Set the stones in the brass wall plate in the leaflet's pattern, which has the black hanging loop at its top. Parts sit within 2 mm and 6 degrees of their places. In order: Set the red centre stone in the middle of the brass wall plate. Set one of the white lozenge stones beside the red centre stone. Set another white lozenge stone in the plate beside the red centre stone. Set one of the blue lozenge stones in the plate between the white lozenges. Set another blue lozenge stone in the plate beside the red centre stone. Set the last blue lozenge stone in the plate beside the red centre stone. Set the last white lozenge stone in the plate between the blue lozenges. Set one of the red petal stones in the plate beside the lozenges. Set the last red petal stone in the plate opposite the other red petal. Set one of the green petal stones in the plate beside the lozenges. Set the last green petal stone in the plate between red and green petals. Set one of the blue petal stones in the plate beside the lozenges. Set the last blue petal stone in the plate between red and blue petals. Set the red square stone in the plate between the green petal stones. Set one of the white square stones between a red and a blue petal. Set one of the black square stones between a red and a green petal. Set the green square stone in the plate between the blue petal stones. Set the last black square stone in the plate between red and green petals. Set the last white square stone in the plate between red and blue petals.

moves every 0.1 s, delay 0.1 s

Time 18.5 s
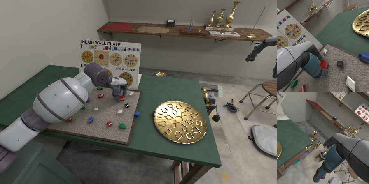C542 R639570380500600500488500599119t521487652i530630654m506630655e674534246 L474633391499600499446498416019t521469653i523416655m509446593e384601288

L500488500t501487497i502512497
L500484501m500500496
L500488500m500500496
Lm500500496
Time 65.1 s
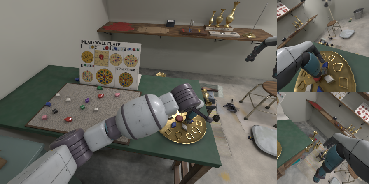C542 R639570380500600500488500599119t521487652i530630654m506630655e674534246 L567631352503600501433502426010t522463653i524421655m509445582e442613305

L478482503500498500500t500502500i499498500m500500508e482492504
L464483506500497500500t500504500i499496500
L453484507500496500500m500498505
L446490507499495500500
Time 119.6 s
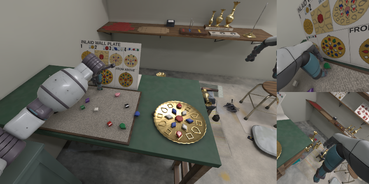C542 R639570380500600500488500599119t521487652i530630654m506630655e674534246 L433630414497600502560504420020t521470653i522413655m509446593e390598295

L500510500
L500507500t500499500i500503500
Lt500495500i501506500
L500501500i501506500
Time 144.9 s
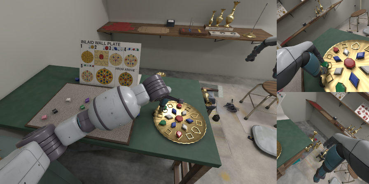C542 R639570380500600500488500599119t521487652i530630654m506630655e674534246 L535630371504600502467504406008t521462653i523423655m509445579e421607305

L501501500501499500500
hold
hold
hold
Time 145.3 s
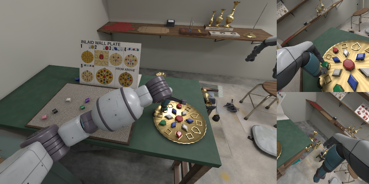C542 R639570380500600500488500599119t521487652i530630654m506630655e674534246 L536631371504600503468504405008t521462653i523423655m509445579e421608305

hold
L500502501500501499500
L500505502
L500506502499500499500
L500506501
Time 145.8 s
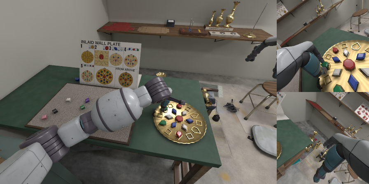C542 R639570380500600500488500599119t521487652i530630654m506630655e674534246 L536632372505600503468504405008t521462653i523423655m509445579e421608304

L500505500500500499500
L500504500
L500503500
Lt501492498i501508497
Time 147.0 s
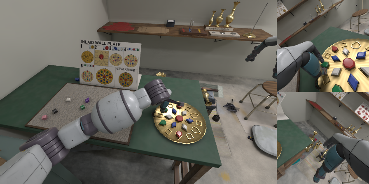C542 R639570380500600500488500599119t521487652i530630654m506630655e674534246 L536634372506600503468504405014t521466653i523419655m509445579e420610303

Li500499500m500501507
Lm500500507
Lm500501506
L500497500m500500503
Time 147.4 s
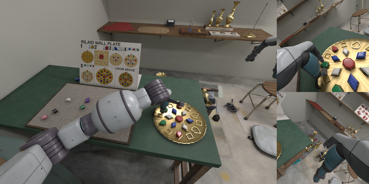C542 R639570380500600500488500599119t521487652i530630654m506630655e674534246 L536634372506600503468504405015t521467653i523418655m509445585e420610303

L500494500m500500503
L500490500m500500503
L498487500m500500503
L490484503m500500503
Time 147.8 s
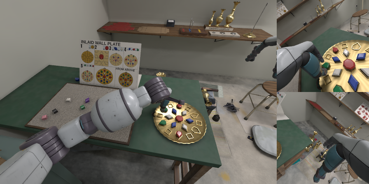C542 R639570380500600500488500599119t521487652i530630654m506630655e674534246 L536630372506600503468504406015t521467653i523417655m509446589e420608304

L479482506500499500500t501502500i500498500m500500503e485489503
L466482509500498501500t500503500i499497500m500500503e475487500
L456482511500498501500e468487496
L449490512500498501500t500502500e463490490
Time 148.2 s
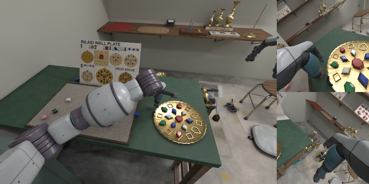C542 R639570380500600500488500599119t521487652i530630654m506630655e674534246 L520622376505600503470505405019t521469653i522415655m509446593e411604304

L447496512500498501500i500499500e461493486
L446500511500498501500e461494484
L446500512500498501500e462493483
L446500511499498501500e464492482
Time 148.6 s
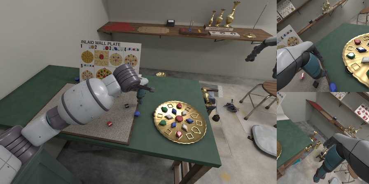C542 R639570380500600500488500599119t521487652i530630654m506630655e674534246 L500622380504600504472505404019t521470653i523414655m509446593e394600297

L446500511500498501500e465491481
L446500511500498501500e466490480
L445500510500497501500e468490480
L445499511e469489480
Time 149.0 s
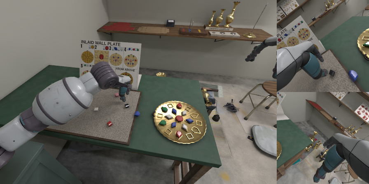C542 R639570380500600500488500599119t521487652i530630654m506630655e674534246 L476622384502600504475504403019t521470653i523414655m509446593e380597288

L446501510500498501500e471490480
L445499511500498501500e474489481
L446500511500498501500e476488481
L446500511500498501500e477488481
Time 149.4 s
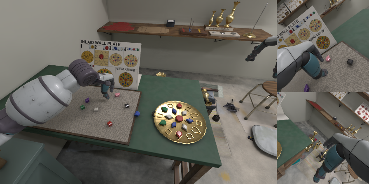C542 R639570380500600500488500599119t521487652i530630654m506630655e674534246 L453622388501600504478504403019t521470653i523414655m509446593e368592280

L446500512500497501500e479488482
L446501512
L446500513500498501500
L446500514500498501500
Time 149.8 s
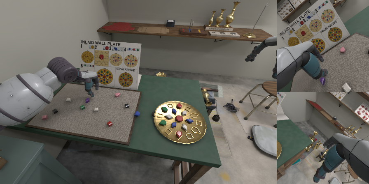C542 R639570380500600500488500599119t521487652i530630654m506630655e674534246 L430622393500600504481503402019t521470653i523414655m509446593e360587273

L447500515500497501500
L447500517501497501500
L449500518501498501500e492490496
L449500521500498501500e495489501
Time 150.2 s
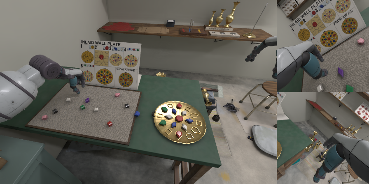C542 R639570380500600500488500599119t521487652i530630654m506630655e674534246 L408622400499600504484503401019t521470653i523414655m509446593e356583269

L450499525500498501500
L455500531501498501500
L460500536501497502500
L469500543
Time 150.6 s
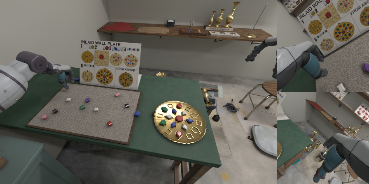C542 R639570380500600500488500599119t521487652i530630654m506630655e674534246 L388622413498600504487503401019t521470653i523414655m509446593e359581275

L479501548500498502500
L491506547501498502500
L500511543501498502500
L506514536501498502500e530496531
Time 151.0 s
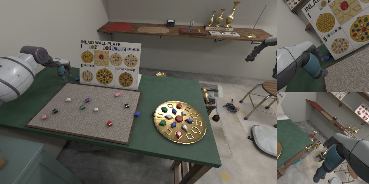C542 R639570380500600500488500599119t521487652i530630654m506630655e674534246 L382625433497600503490502401019t521470653i523414655m509446593e372579292

L508513529e526495526
L508512521501499502500
L507510515
L505506509501499501500
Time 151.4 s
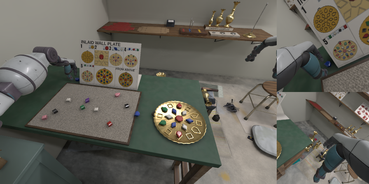C542 R639570380500600500488500599119t521487652i530630654m506630655e674534246 L384630441495600503491502400019t521470653i523414655m509446593e381577301

L502502505
L501500502
hold
hold
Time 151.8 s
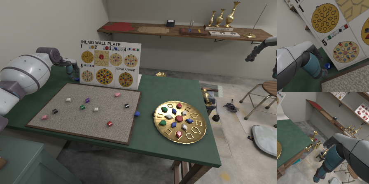C542 R639570380500600500488500599119t521487652i530630654m506630655e674534246 L385630443495600504492503400019t521470653i523414655m509446593e383577302

hold
L501503500501501500500
L501506500501503500500
L501510500501503500500
L501512500
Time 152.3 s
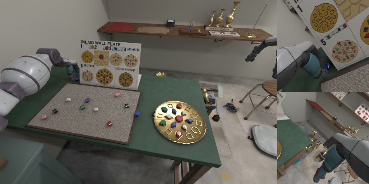C542 R639570380500600500488500599119t521487652i530630654m506630655e674534246 L385632443495600505489504401019t521470653i523414655m509446593e383578302

L501511500
L500507500t500498500i500503500
L500503500t500495500i500506500
hold
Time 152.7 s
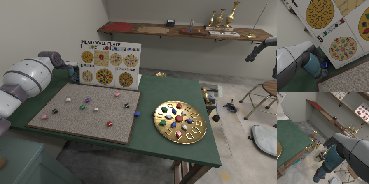C542 R639570380500600500488500599119t521487652i530630654m506630655e674534246 L385636443495600505488504401018t521469653i523415655m509446593e383580301

L500501500t500496500i501506500
Lt500496500i501506500
Li501506500
Lt500501500i500502500
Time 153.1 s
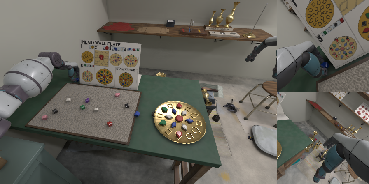C542 R639570380500600500488500599119t521487652i530630654m506630655e674534246 L385636443495600505489504401010t521465653i524422656m509446593e383580302

L500498500t501496499i501505498m500500499
L500494500t501492498i501509497m500500496
L499488501t501487497i502511496
L500484500m500500496
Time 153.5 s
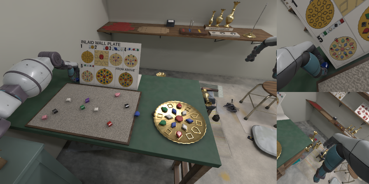C542 R639570380500600500488500599119t521487652i530630654m506630655e674534246 L385634443495600505489504401010t521465653i524424655m509446590e383579301

L500488500i502511497m500500496
Lm500500496
Lm500500496
Lm500500496
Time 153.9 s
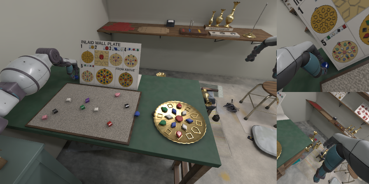C542 R639570380500600500488500599119t521487652i530630654m506630655e674534246 L385630443495600505489505401009t521464653i524424655m509446586e382578302

L500499500
L501494500t502488497m500500496
L500489498500501500500
L497488493500503500500
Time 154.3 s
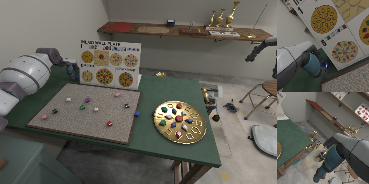C542 R639570380500600500488500599119t521487652i530630654m506630655e674534246 L385629443495600505488505401009t521464653i524424655m509446581e382577301

L495491486500504500500m500499498
L493496477500506500500
L493500469500509499500
L497500460500512499500e467506466
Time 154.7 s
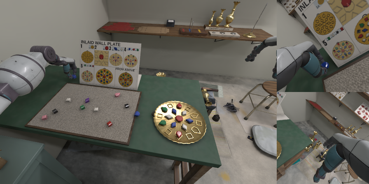C542 R639570380500600500488500599119t521487652i530630654m506630655e674534246 L383626435495600506481505402009t521464653i524424655m509445579e373580293

L504500453499514499500
L517500451499515500500
L529500454499516499500
L539500460498517499500
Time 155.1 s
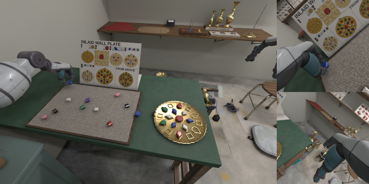C542 R639570380500600500488500599119t521487652i530630654m506630655e675534246 L388626416496600507462505408009t521464653i524424655m509445579e361582277

L544501466498517499500
L550501471498517499500
L551501474498517499500e500503498
L553500478499517499500e504503503
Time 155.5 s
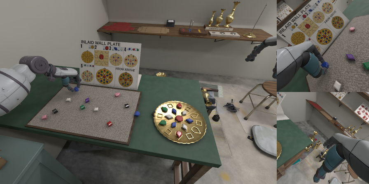C542 R639570380500600500488500599119t521487652i530630654m506630655e674534246 L407626402497600507440504420009t521464653i524424655m509445579e359585273

L554500480499517499500e507505507
L556500482499517499500
L556500484499516500500
L556499485499516500500
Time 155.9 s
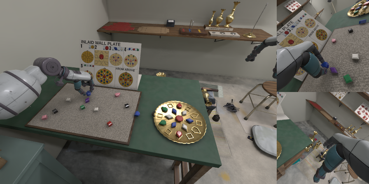C542 R639570380500600500488500599119t521487652i530630654m506630655e674534246 L430626394499600507423504437009t521464653i524424655m509445579e363587276

L556500486499516500500
L556500487499517500500
L556500488499517500500e523504522
L556500488499516500500e524503522
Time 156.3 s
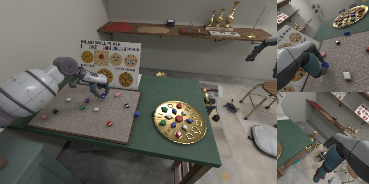C542 R639570380500600500488500599119t521487652i530630654m506630655e674534246 L454626388500600506410503457009t521464653i524424655m509445579e371590285

L556500488499516500500e526504523
L556501488499516500500e529506524
L556500489499516500500e531505524
L556499489500516500500e534503524
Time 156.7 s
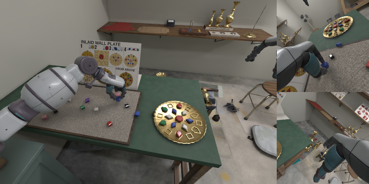C542 R639570380500600500488500599119t521487652i530630654m506630655e674534246 L477626383501600505402502479009t521464653i524424655m509445579e383592295

L556500489500516500500e536502524
L556500489499516500500e538502524
L556500489499516500500e540501523
L556499489500517500500e542500522
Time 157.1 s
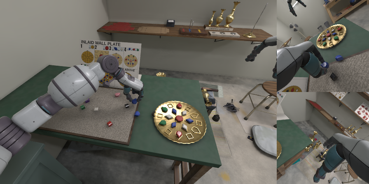C542 R639570380500600500488500599119t521487652i530630654m506630655e674534246 L501626379502600504400502503009t521464653i524424655m509445579e399592305

L556500489500517500500e544499521
L556501488500516500500e546498520
L556499489500516500500e548496519
L556499489500516500500t503488497i501510497e550495517
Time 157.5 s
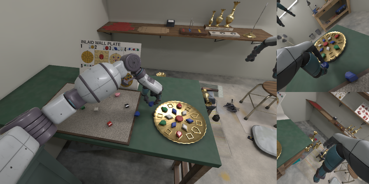C542 R639570380500600500488500599119t521487652i530630654m506630655e674535246 L525626374503600504404502528009t521464653i524424655m509445579e419592314

L556501487500516500500e552494515
L556499488501516500500e553492513
L556500487501516501500e556491511
L556500487500516501500e554482512
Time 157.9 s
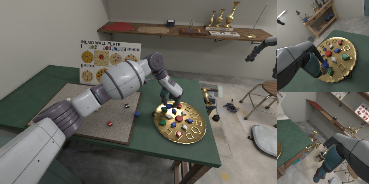C542 R639570380501600500488500599119t521487652i530630654m506630655e674535246 L549626370504600503413502550009t523464653i524424655m509445579e442589320

L555500487500515500500e550469514
L548504489501514500500e544466512
L540509490501512500500e539471508
L529512493500508500500e530479505
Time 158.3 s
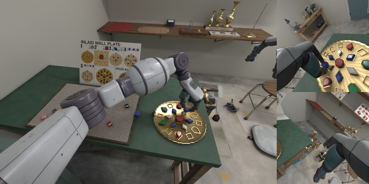C542 R639570380500600500488500599119t521487652i530630654m506630655e674535246 L573628364503600502428501569009t523464653i524424655m509445579e462576325

L519509496500505499500e521484503
L510505498500503499500e511489502
L504502499e504492502
hold
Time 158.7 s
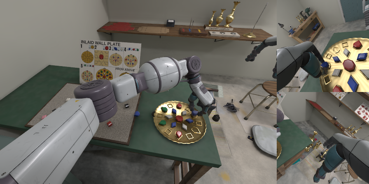C542 R639570380500600500488500599119t521487652i530630654m506630655e674534246 L578631363504600502431501573009t523464653i524424655m509445579e468570326

hold
hold
hold
hold
L500500499499503500500t501489497
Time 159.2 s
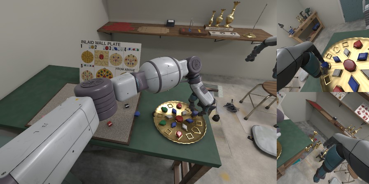C542 R639570380500600500488500599119t521487652i530630654m506630655e674534246 L579631363504600502431501573009t523464653i524424655m509445579e468570326

L500500499498506500500
L500502499
L500505499499502501500
L500506500
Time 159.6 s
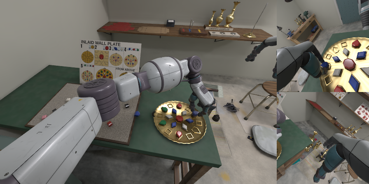C542 R639570380500600500488500599119t521487652i530630654m506630655e674534246 L578632363504600500435503576009t523464653i524424655m509445579e471571326

L500504500
L500502500
L500501500t500491498i501508498
L500501500t500497499i500503499
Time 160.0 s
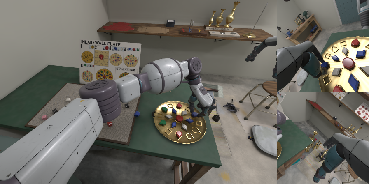C542 R639570380500600500488500599119t521487652i530630654m506630655e674534246 L579633362504600500436503577009t523464653i524424655m509445579e472571325

L500502500t500501500i500499500
L500501500
Lt501501500i500499500
hold
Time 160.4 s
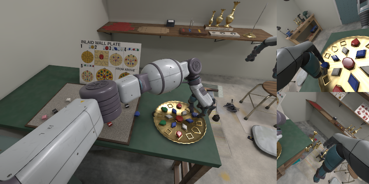C542 R639570380500600500488500599119t521487652i530630654m506630655e674534246 L578634362504600500436503577012t522465653i523422655m509445579e472571325

Lt500502500i499498500
Lt500502500i500498500
hold
Li500497500m500500502
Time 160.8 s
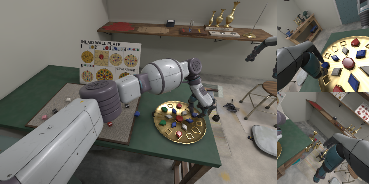C542 R639570380500600500488500599119t521487652i530630654m506630655e674534246 L578634362504600500436503577015t523467653i523420655m509445579e472571325

Lt499499500m500500507
Lm499499509
L500497500m500500507
L500494500
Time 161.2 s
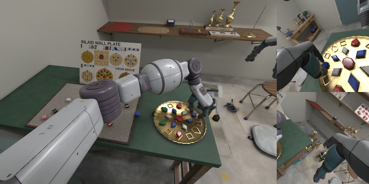C542 R639570380500600500488500599119t521487652i530630654m506630655e674534246 L579633362504600500436503577015t522467653i523417655m509445587e472571325

L500490500m500500503
L498487500
L491484500500499500500m500500503e486491505
L480483500500497500500t500502500i500498500e472487508
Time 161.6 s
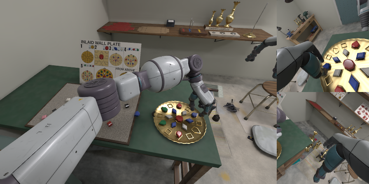C542 R639570380500600500488500599119t521487652i530630654m506630655e674534246 L576627362503600500435502576015t522466653i523417655m509445590e469569326

L467483501500495500500t500504500i499496500m500500502e457488508
L458484501499493500500m500500502e448493505
L452491501499492500500e443500501
L449497501498492500500m500501501e442503498
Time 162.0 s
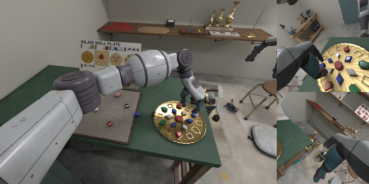C542 R639570380500600500488500599119t521487652i530630654m506630655e674534246 L561622363503600501429502570021t521470653i522414655m509445592e448565329

L448501501498491500500e443504495
L449500501499491500500e445503492
L449499501499492500500e447501489
L449500500498492500500e449501488
